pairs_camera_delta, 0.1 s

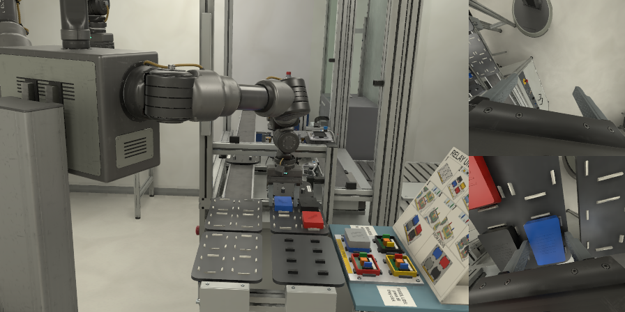R 159 151 1606, -2 96 26, -100 -3 5, 69. L -436 -270 1574, -2 96 26, -84 -16 51, 110. Base. Camera 598, 2 -96 -26

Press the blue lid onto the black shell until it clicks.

R: position x=+1 y=+0 z=-1 grip=-40 | L: position x=+0 y=+0 z=+0 | base forward=+0 left=+0 turn_left=+0.0
